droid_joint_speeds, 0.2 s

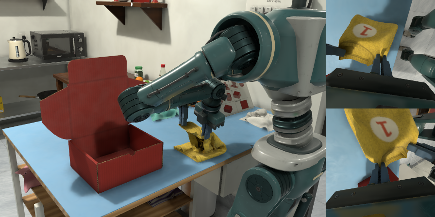R joints 58 6 -76 76 -94 81 -24, 378 92 114, -37 35 -86, -92 -1 40, 4. L joints 47 42 -92 139 31 -85 3, 259 87 105, 24 -17 -96, -97 3 -25, 5. Torso joints 490. Base. Camera -428 869 570, 72 -60 -33, -63 -78 3

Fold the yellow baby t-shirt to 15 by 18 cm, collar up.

[-0.03, -0.16, -0.04, -0.21, -0.04, -0.07, -0.06, 1.00, -0.04, 0.17, -0.04, -0.03, -0.06, 0.18, -0.09, 1.00, 0.000, 0.000, 0.000, 0.00]
